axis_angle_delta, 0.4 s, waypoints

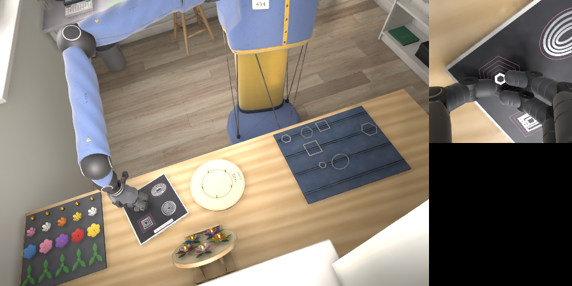R 783 -662 793, 0 2 -100, 16 99 2, 6, tips 0 -16 159, 15 14 161, -15 9 160. Base. Camera 1193 -225 1848, -53 -7 -84, 7 99 -13

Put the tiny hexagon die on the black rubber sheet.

rotation: -0.12 -0.10 0.99 0.6; gripper: 1.4; thumb: 0.0 -0.3 0.0; index: 0.0 0.4 0.0; middle: 0.0 0.6 0.0
base: 0.0 0.1 0.0
